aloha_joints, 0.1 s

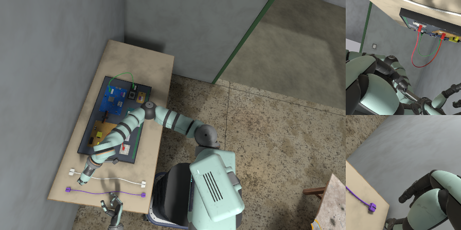R joints 83 39 -56 91 -129 64 148, 598 16 966, 39 0 -92, 24 97 10, 19, tips 13 17 104, 13 61 105, 5 36 63. L joints 36 64 -46 118 5 29 -72, 473 90 968, 74 -55 37, 52 83 19, 18, tips 13 -18 104, 13 -61 105, 5 -36 62. Torso joints 196. Base. Camera 387 119 1960, -13 -45 -88, -97 -13 21
[0.621, 1.113, -0.810, 2.051, 0.087, 0.512, -1.250, 0.23, 0.013, -0.018, 0.104, 0.013, -0.061, 0.105, 0.005, -0.036, 0.062, 1.449, 0.680, -0.979, 1.583, -2.258, 1.122, 2.589, 0.23, 0.013, 0.017, 0.104, 0.013, 0.061, 0.105, 0.005, 0.036, 0.063, 0.196, 0.000, 0.000, 0.000]

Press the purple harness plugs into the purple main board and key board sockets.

[0.535, 1.069, -0.735, 2.145, 0.265, 0.328, -1.137, 0.23, 0.013, -0.017, 0.104, 0.013, -0.061, 0.105, 0.005, -0.036, 0.062, 1.440, 0.664, -0.989, 1.567, -2.267, 1.090, 2.556, 0.23, 0.013, 0.018, 0.104, 0.013, 0.061, 0.105, 0.005, 0.036, 0.063, 0.196, 0.000, 0.000, 0.000]
